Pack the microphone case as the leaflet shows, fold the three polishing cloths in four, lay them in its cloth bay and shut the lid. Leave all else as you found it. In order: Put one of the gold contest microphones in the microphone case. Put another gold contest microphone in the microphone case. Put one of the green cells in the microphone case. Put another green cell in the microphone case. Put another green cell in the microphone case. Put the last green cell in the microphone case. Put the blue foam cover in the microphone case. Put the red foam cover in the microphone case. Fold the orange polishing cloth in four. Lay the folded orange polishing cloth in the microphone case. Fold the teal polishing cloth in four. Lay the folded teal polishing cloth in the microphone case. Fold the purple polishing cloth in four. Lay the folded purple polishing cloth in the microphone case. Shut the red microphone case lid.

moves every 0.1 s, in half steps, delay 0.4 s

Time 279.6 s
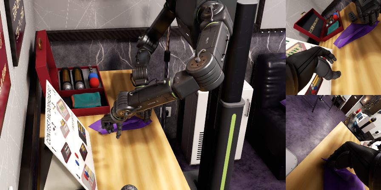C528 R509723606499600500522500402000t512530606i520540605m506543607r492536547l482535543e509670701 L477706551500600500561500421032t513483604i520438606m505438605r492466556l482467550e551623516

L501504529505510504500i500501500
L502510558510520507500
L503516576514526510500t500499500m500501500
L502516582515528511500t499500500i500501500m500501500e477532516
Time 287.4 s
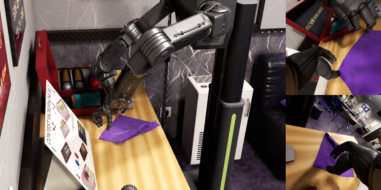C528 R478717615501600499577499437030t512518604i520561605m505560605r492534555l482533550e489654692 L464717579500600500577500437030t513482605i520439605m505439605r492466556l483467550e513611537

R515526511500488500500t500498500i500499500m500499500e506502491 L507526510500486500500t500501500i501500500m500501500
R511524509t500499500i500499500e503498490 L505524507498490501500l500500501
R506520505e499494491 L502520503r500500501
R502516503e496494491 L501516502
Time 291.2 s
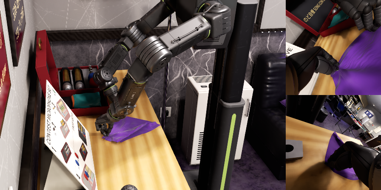C528 R482727618502600498583497445000t511532604i519537604m505540605r492534552l483533547e490655689 L466726581499600500585501448000t513468605i521459605m505462604r492466551l483467547e511619540

Rt505529485i496489494r500501498 Lr500499499
Rm498486491 Lr500499499
R502504503l500501499 Ll500499499
R504494502500502500500r499501499 L503496500500502500500
R507484500501504502500i497493496 L502486499500504500500r499499499
R508474497501506502500l500501500 L500476500500506500500
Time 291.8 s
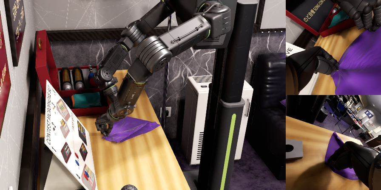C528 R482727618502600498583497445000t511532604i519536604m505540605r492534548l482534544e490655689 L466726581499600500585501448000t513468605i521459605m505462604r492465548l482466543e511619540

R511468495501508502500r500501499 L502466499499506498500
R521458485500512500500 L507456493499514498500m498512492
R534448468499518498500 L508444484500520500500
R542440455498522497500 L509438479500526500500
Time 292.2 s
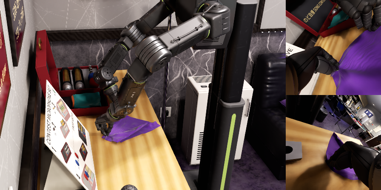C528 R482725617502600499583498444000t511533604i518534602m505540605r491535547l482534543e490655690 L466725581499600500585501447000t513468605i521459605m505462604r492464547l482465542e511619540

R544436451497526495500 L510436476500526500500
R544434451495526496500 L510436476500528500500
R544436451495526496500e492492496 L511436477500528500500
R545436453495524496500 L511436477500528500500e547478462
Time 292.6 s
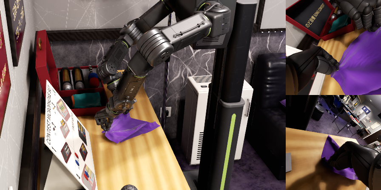C528 R486718613502600499578498437000t511533604i518534602m505540605r491536547l482535543e489654693 L467717579500600500580500440000t513468605i521459605m505462604r491464547l482465542e512612537

R545436453495524496500 L511436477500528500500e553488460
R545436453497524495500m498485491 L510436476500528500500e557498459
R544438454498524497500 L510438476499526498500e554500466
R531458468498516497500 L508456484499518498500
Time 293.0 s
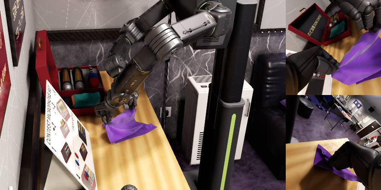C528 R493706604503600496567495426000t511533604i518534602m505541605r491536547l482535543e489653693 L468706575500600500569500427000t513468605i521459605m505463604r491464547l482465542e519605530

Rt506529485
R504494499
L500498503
hold
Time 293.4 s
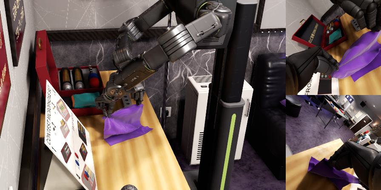C528 R501696595504600494556492417000t511533604i518534602m505541605r491536547l482535543e487652690 L470696570500600500556500417000t513467605i521459605m505463604r491464547l482465542e528603523

hold
hold
hold
hold
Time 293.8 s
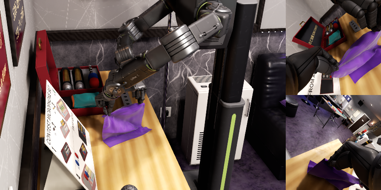C528 R501694594505600493554491416000t511533604i518534602m505541605r491536547l482535543e487652689 L470694570500600500554500416000t513467605i521459605m505463604r491464547l482465542e530603522

hold
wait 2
R513484481497508500500 L505484494500508500500
R524470461494516499500e503502488 L511470485500516500500e533514484
R532460445493522497500e508504463 L514458478500520500500e542518480
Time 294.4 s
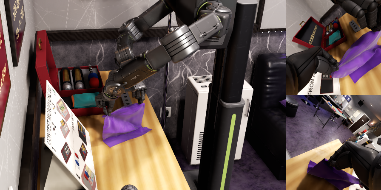C528 R501694594505600493554491416000t511533604i518534602m505541605r491536547l482535543e487652689 L470694570500600500554500416000t513467605i521459605m505463604r491464547l482465542e530603522

R534458441493524497500 L517456476500522500500e539518482
R534456441493524497500 L516456474500522500500e534508486
R533454442490524497500 L515458477500524500500e526496489
R531454444490522497500 L513456476500524500500
R533456442490522497500 L514456478500524500500
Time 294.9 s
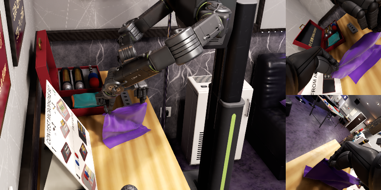C528 R504690589505599490548489413000t511533604i518534602m505541605r491536547l482535543e488652686 L471690567500600500548500412000t513467605i521460605m505463604r491464547l482465542e535604520

R533456442492522496500e516498447 L515456477500522500500
R532460445493522497500e506486449 L515458477500522500500
R523472464494516499500e499482464 L511470485
R513486484
